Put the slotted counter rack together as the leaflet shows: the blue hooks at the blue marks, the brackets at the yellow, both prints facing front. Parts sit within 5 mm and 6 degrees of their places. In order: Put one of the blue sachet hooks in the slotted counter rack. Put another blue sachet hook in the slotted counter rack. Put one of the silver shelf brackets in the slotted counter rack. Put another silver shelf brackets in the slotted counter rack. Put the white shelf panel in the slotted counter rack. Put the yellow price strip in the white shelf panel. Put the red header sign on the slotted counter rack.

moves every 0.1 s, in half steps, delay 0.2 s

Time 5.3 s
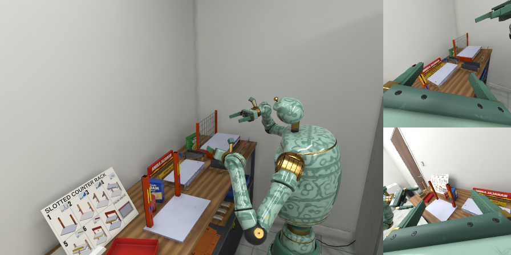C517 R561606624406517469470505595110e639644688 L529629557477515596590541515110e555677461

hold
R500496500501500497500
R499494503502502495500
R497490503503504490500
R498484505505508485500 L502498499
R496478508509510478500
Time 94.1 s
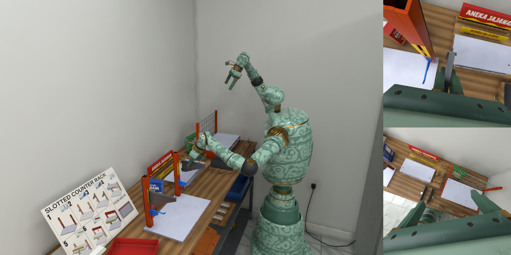C517 R563571712453587513488479597110e626569749 L490669597453585524544499590011e566646542

L501498502 B503501524
B502500513
hold
hold
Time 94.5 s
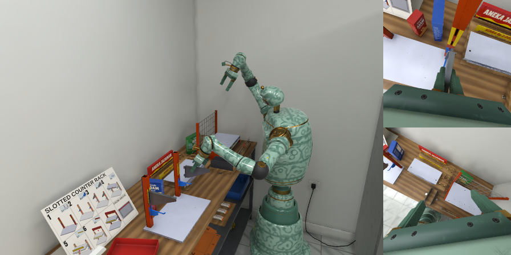C517 R556571703452587509478479595110e613569746 L494669581451585520536499593011e576646533

hold
hold
hold
hold
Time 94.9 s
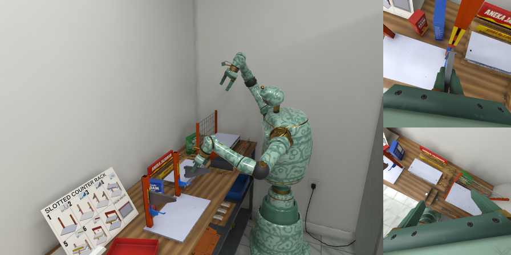C517 R555571703452587508478479595110e612569746 L494669581451585519535499594011e577646533

hold
L497490499500504500500
L490482497500508500500
L484482502500512500500
L479488507498512501500
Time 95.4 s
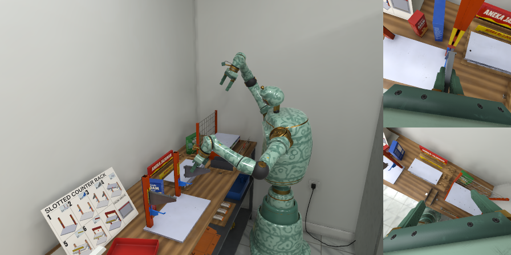C517 R555571703452587508478479595110e612569746 L493667581452585520537499593011e577646533

L482494509501508502500
L486498507
L491498505500500500500
hold
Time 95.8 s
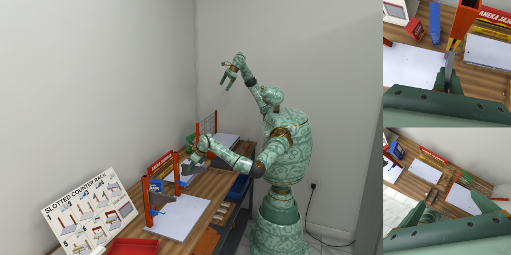C517 R555571703452587508478479595110e612569746 L489666582453585524544499590011e573646536

hold
hold
L500498500
hold
hold
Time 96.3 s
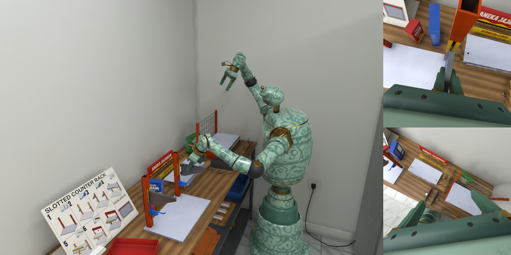C517 R555571703452587508478479595110e612569746 L488666582453585523544499590011e572646537

L503498501
hold
hold
hold
hold
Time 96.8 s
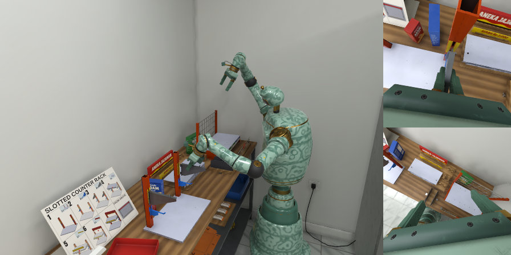C517 R555571703452587508478479595110e612569746 L488666583453585523544499590011e572646537

L502498499
L501498497
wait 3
L501498502
L497498503
L493500505
L492500507
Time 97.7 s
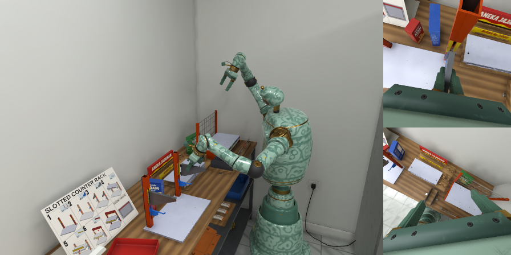C517 R555571703452587508478479595110e612569746 L488666582453585523544499590011e572646537

L492500507
L493498505
L493498505
L491498505497502499500
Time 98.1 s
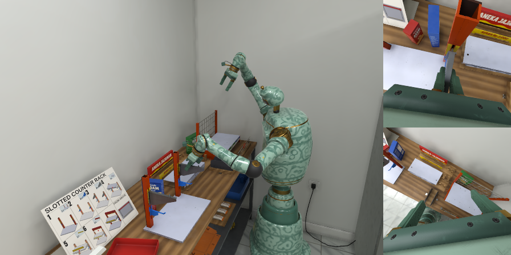C517 R555571703452587508478479595110e612569746 L486666584453585523544499590011e570647539

L489500506
L500500500
L503500501503498501500
hold
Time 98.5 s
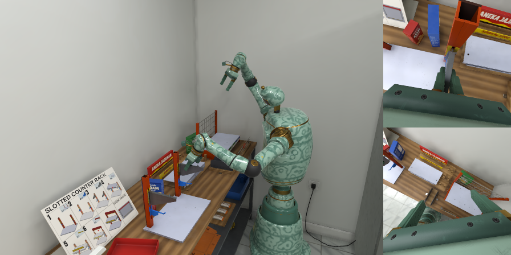C517 R556571702452587508478479595110e612569746 L485666584454586523545500590011e569647541

hold
L500496500
hold
L502498499
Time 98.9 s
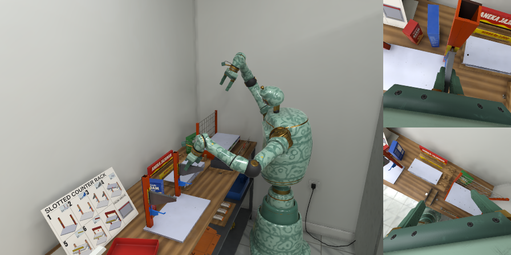C517 R556571703452587508478479595110e612569746 L485666584454586523544499590011e569647540

L507498495
L511498494
L513498495
L511498496
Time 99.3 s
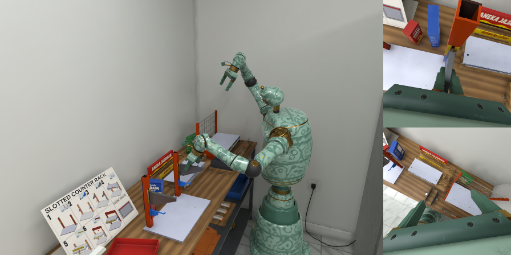C517 R555571703452587508478479595110e612569746 L486666584454586523544499590011e570647539

hold
hold
hold
hold
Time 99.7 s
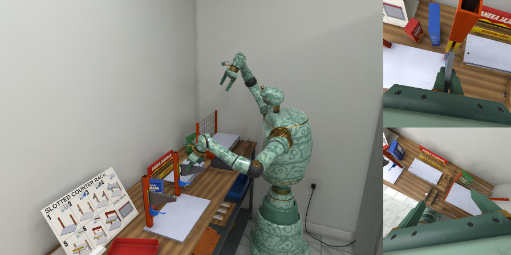C517 R555571703452587508478479595110e612569746 L487666583454586523544499590011e571647538

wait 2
L499498503
L496498506
L494498506
L492498507
L492498507
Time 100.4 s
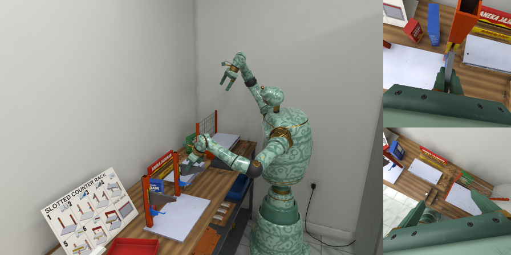C517 R555571703452587508478479595110e612569746 L487666584454586523544499590011e571647539

L491498505498500501500
L502498499500500500500
hold
hold
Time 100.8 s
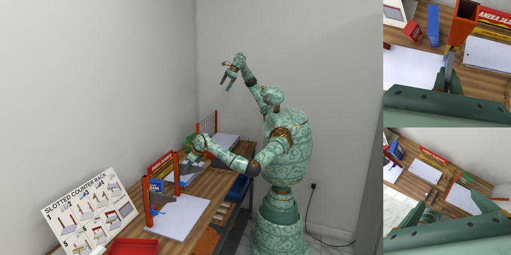C517 R556571703452587508478479595110e612569746 L485666584454586523544500590011e569647540

hold
hold
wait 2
L507498495
L513498493
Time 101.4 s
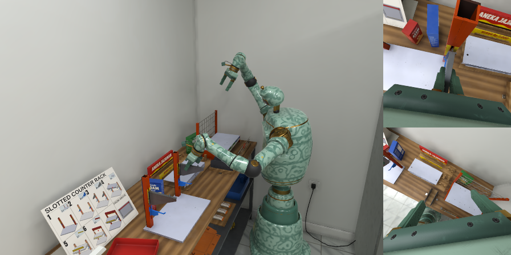C517 R555571703452587508478479595110e612569746 L485666584454586523544499590011e569647540

L513498493
L511498494
hold
hold
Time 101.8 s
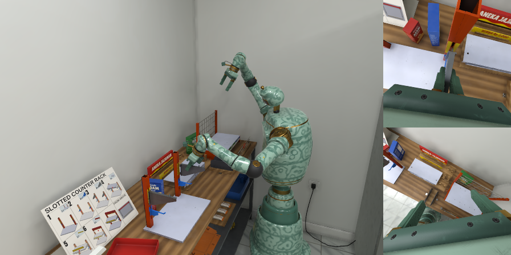C517 R556571703452587508478479595110e612569746 L487666583454586523544499590011e571647538

hold
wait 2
L499498503
L496498506
L494498506
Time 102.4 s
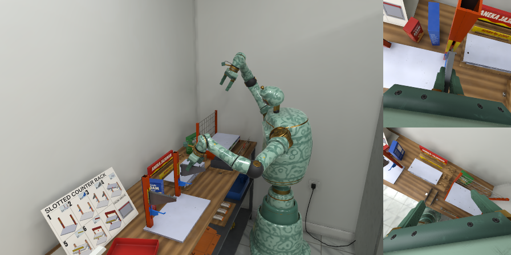C517 R555571703452587508478479595110e612569746 L488666583454586523544499590011e571647538

L493498505
L493498505
L491496505
L491496505
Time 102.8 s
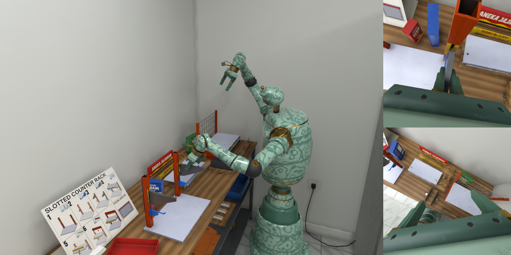C517 R555571703452587508478479595110e612569746 L486667584454586523544499590011e570647539

L502498499
L502498499
hold
hold
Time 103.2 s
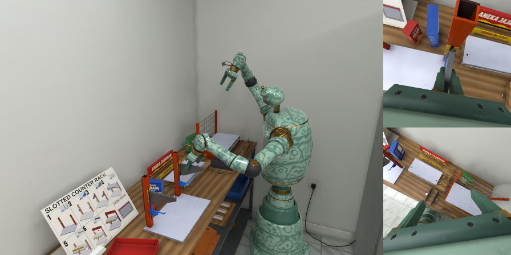C517 R556571703452587508478479595110e612569746 L486666584454586523544499590011e569647540

hold
hold
hold
L500498500
hold
L498498501
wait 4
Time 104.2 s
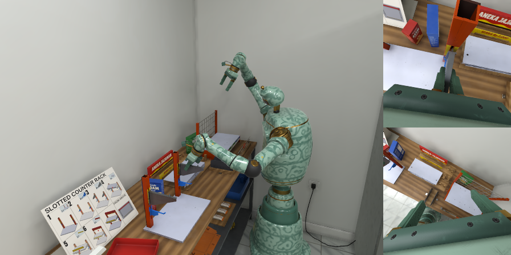C517 R556571703452587508478479595110e612569746 L485666584454586523544499590011e569647540

L499498503
hold
L498500501
L496500499
L496498499
L498496501
hold
L499498503
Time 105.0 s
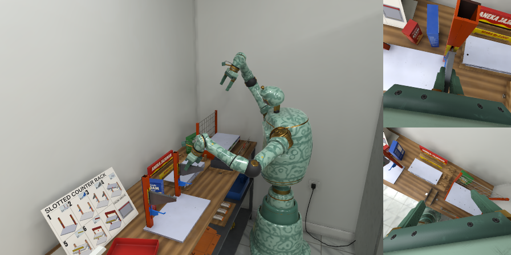C517 R556571703452587508478479595110e612569746 L485666584455586523544499590011e569647540

L501498502
L501498502
hold
L498498501
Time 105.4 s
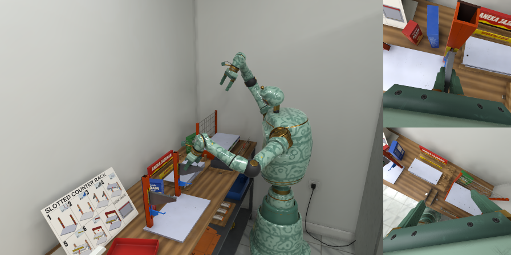C517 R555571703452587508478479595110e612569746 L485666585454586523544499590011e569647541

L498498501
L499498503
L499498503
hold
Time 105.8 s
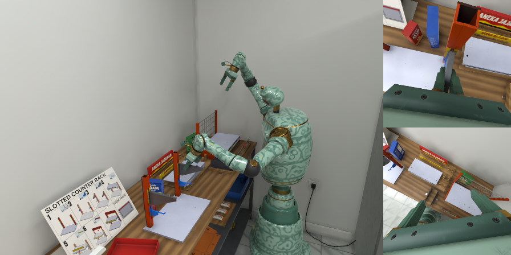C517 R555571703452587508478479595110e612569746 L484666585454586523544499590011e568647541

L500498500
L498498501
hold
L499498503
